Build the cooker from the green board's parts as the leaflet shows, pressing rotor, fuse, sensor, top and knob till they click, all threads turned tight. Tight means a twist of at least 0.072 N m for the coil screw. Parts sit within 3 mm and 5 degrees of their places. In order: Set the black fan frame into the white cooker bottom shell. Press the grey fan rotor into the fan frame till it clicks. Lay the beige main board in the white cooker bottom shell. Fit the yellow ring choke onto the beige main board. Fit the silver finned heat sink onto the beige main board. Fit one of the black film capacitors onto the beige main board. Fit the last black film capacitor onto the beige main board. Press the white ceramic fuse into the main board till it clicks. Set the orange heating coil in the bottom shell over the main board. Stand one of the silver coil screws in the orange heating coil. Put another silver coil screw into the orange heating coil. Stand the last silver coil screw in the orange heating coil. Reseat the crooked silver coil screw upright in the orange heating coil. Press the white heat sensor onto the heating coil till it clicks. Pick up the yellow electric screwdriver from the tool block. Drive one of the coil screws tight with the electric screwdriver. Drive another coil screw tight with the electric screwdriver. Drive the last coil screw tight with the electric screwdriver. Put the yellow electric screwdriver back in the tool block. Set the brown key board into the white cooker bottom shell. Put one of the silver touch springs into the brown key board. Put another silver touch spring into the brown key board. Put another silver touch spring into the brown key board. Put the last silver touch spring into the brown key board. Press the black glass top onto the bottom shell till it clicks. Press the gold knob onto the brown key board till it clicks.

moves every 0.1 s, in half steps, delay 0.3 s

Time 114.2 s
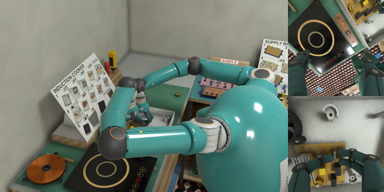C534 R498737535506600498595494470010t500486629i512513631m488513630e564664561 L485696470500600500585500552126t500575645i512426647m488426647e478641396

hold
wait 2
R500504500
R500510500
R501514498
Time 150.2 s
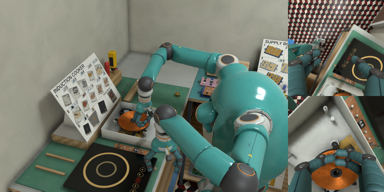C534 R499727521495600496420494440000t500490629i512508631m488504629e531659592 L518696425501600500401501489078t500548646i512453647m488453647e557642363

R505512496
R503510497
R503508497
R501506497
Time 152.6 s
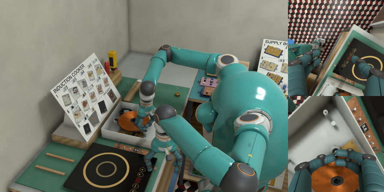C534 R501731518495600496420494440000t500490629i512508630m488504629e530661590 L518696425501600500401501489078t500548646i512453647m488453647e557642363

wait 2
R502502499
hold
R500504500
hold
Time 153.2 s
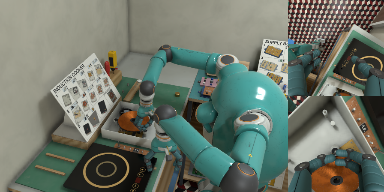C534 R500731518495600496420494440000t500490629i512508630m488504629e530661590 L518696425501600500401501489078t500548646i512453647m488453647e557642363

hold
R500502500
hold
R500504500
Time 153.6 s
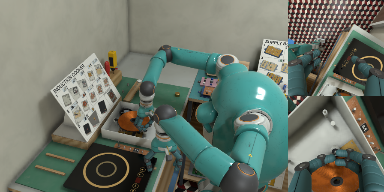C534 R500732518495600496420494440000t500490629i512508630m488504629e530661590 L518696425501600500401501489078t500548646i512453647m488453647e557642363

hold
R500502500
R500502500
R500504500
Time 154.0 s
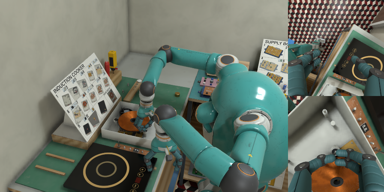C534 R500732518495600496420494440000t500490629i512508630m488504629e530662590 L518696425501600500401501489078t500548646i512453647m488453647e557642363

hold
hold
hold
Rt500501499i500498499
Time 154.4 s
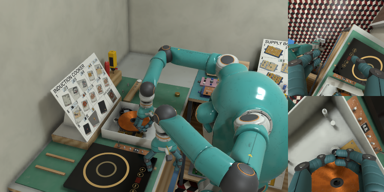C534 R500733518495600496420494440000t500490629i512508630m488504629e530662590 L518696425501600500401501489078t500548646i512453647m488453647e557642363

Rt500500499i500499500
Rt500498500i500502500m500502500
Rt500497500i500503500m500503500
Rt500496500i500505500m500505500
Rt500495500i500506500m500508500
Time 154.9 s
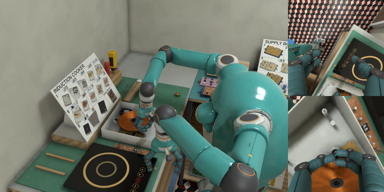C534 R500733518495600496420494440000t500490629i512508631m488504629e530662590 L518696425501600500401501489078t500548646i512453647m488453647e557642363

Rt500497500m500508501
hold
Ri500501500
hold
